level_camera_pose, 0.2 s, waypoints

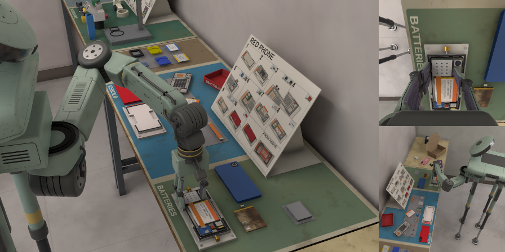R -18 850 933, 0 100 0, 94 0 34, 51. Base. Camera 889, -2 56 83, 100 3 0
R496713483500600500594500534051 B500500500

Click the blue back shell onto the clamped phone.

R496711483500600500594500534058
